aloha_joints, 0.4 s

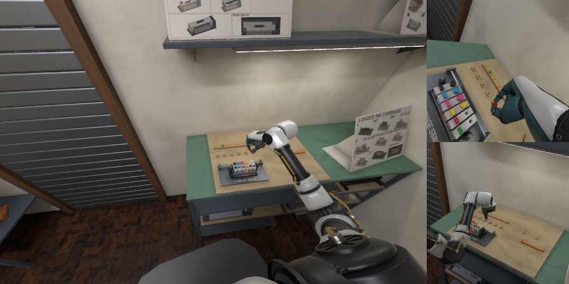R joints 14 41 107 48 -76 -6, 498 -375 127, 5 0 -100, 95 31 5, 1, tips 15 35 124, 17 58 125, 6 44 64, -10 42 57, -22 41 52. Torso joints 398. Base. Camera 76 -31 665, 69 -22 -69, -31 -95 0
[0.236, 0.708, 1.867, 0.833, -1.325, -0.108, 0.01, 0.015, 0.035, 0.124, 0.017, 0.058, 0.125, 0.006, 0.044, 0.064, -0.010, 0.042, 0.057, -0.022, 0.041, 0.052, 0.398, 0.000, 0.000, 0.000]

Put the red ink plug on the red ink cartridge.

[0.058, 0.855, 2.023, 1.023, -1.227, -0.148, 0.00, 0.016, 0.045, 0.121, 0.018, 0.048, 0.122, 0.006, 0.045, 0.063, -0.010, 0.043, 0.057, -0.021, 0.041, 0.052, 0.398, 0.000, 0.000, 0.000]
